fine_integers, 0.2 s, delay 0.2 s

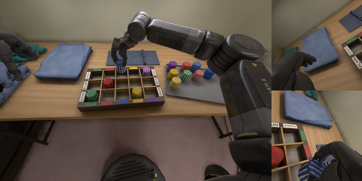R 607 -32 128, 0 0 -100, 77 64 0, 34, tips 15 21 124, 24 71 126, 7 70 125, -9 40 65, -21 39 58. L 497 285 237, 0 0 -100, -100 0 0, 96, tips 15 12 123, 21 -106 124, 4 -106 125, -13 -107 122, -28 -104 102. Base. Head -11 43. Camera 155 -15 467, 59 -14 -79, -19 -98 3
60735,-3214,12769,13338,28421,-62,3402,1492,2145,12435,2400,7051,12553,650,7042,12492,-950,4032,6456,-2090,3909,5824,49667,28510,23662,22200,-22188,-1,9600,1508,1202,12308,2107,-10566,12423,401,-10619,12530,-1251,-10691,12154,-2811,-10437,10222,0,0,0,-1974,7529

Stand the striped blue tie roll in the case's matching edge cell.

60702,-3219,10771,13336,28422,-62,3176,1497,2319,12356,2395,6981,12544,649,7024,12462,-953,4032,6468,-2064,3912,5828,49663,28494,23670,22205,-22195,-2,9600,1508,1202,12308,2107,-10566,12423,401,-10619,12530,-1251,-10691,12154,-2811,-10437,10222,6,-19,0,-1969,7529
